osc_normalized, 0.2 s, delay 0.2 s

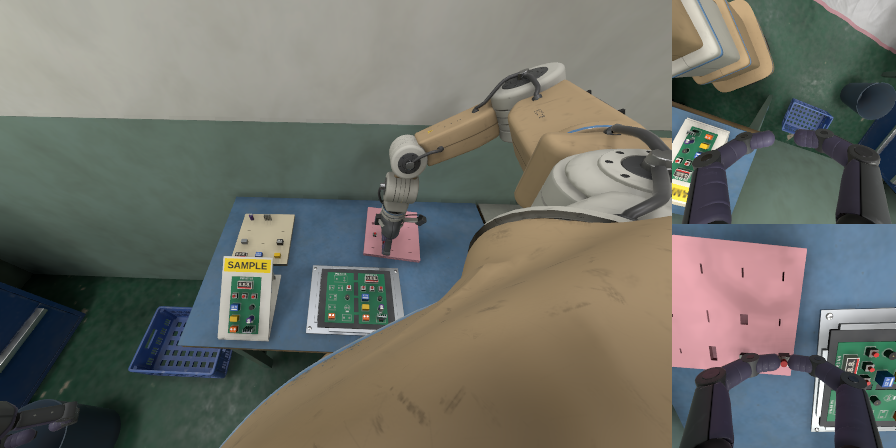R 276 -405 52, 0 -1 -100, -70 72 -1, 6, tips 0 -12 129, 0 11 130. L 320 288 200, 0 0 -100, 31 95 0, 19, tips 0 18 130, 0 -17 130. Base. Head -40 53. Camera 73 -49 659, 46 -39 -80, -64 -77 0

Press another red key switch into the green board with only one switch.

[-0.012, 0.361, -0.003, -0.008, -0.006, 0.038, 1.00, 0.000, 0.000, 0.000, 0.000, 0.000, 0.000, 0.001, 0.005, -0.002, 0.000, 0.000, 0.000, 0.69, 0.000, 0.000, 0.000, 0.000, 0.000, 0.000, 0.000, 0.000, 0.000, 0.000, 0.000]
